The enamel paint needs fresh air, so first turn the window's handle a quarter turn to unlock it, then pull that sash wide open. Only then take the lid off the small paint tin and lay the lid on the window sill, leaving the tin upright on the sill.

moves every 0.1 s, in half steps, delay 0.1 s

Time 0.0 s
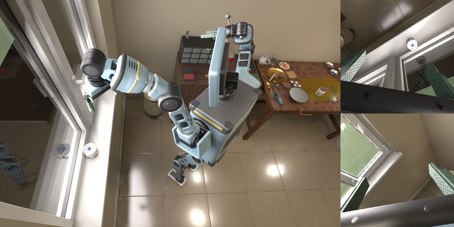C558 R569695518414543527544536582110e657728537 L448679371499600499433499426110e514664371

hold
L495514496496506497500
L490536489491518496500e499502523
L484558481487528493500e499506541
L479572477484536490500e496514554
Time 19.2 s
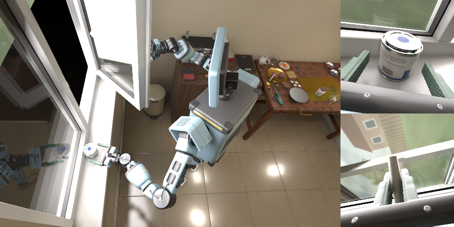C558 R472701471410499457500600499017e580746520 L413799360406520528529500596096e519770292

R550488591506484508500 L473504509
R545486596506484508500 L484502504
R540486599506486508500 L496502500500500500460
R532486601505486509500 L503500501500500500460
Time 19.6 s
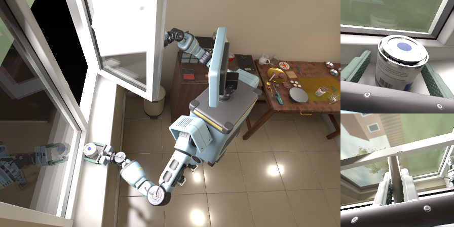C558 R484702493418500442500600500017e590750527 L407800361406521528529500596085e512769295

R527484599503486510500 L502500499500500500460
R518484590503488510500 L500500500500500500490
R510484576505490509500 L500500500500500500490
R504484555505492509500 L500500500500500500490
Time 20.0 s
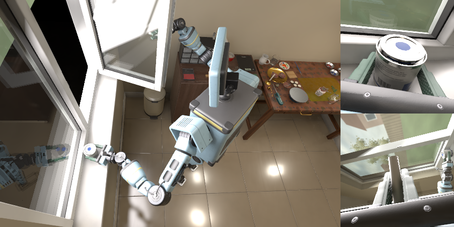C558 R490702513426500433500600500017e589746527 L407800362406521528529500596070e513769295

R501484536503496510500
R497484515
hold
R495484496503502510500
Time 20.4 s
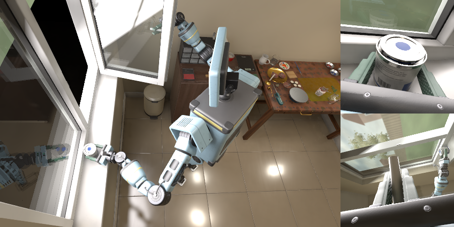C558 R491702520429500430501600500017e588742526 L407800362406521528529500596070e512769295

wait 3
L499502498
hold
hold
R495484496503502510538
hold
hold
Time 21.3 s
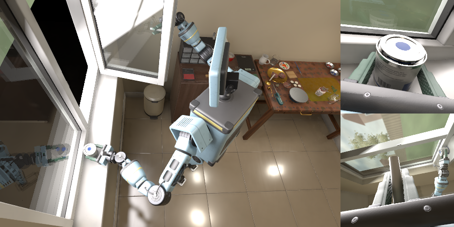C558 R491701520428499430499600500027e588742526 L407800362406521528529500596070e512769295

hold
hold
hold
R509496509
